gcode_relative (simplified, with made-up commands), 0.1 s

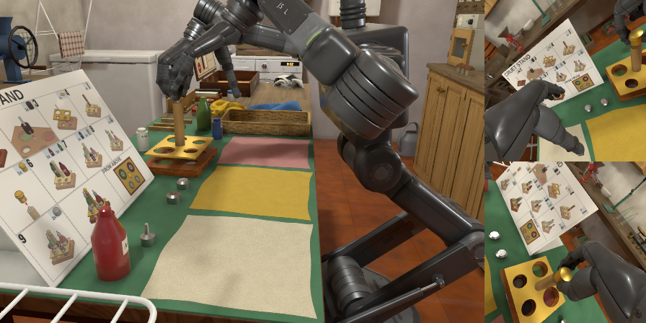R 507 73 194, 2 3 -100, 91 42 3, 14, tips 13 30 124, 24 60 126, 6 59 126, -10 43 56, -22 42 51. L 415 295 237, 0 0 -100, -100 0 0, 96, tips 15 12 123, 21 -106 124, 4 -106 125, -13 -107 122, -28 -104 102. Base. Camera 364 1066 385, -2 -93 -36, -100 3 0

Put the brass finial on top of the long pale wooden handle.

T1 G91 G1 X0.0 Y0.0 Z0.0 A0.0 B0.0 C0.0 S0.5
T1 M100 (thumb) 0.1 -2.6 2.1
T1 M100 (index) -0.2 2.1 1.0
T1 M100 (middle) 0.5 0.7 1.0
